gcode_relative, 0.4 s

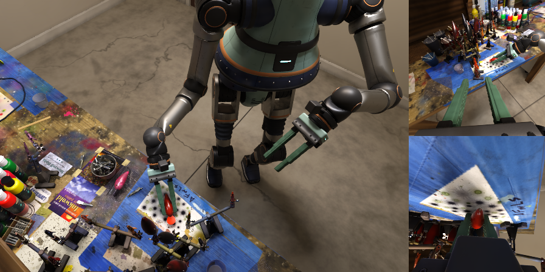R 491 -409 14, 78 11 -61, -14 99 0, 23. L 474 -125 238, 35 -75 -57, -93 -36 -9, 34. Camera 785 -380 842, -55 12 -82, 14 99 5

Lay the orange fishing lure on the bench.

T1 G91 G1 X0.0 Y0.0 Z0.0 A0.0 B0.0 C0.0 S44.2
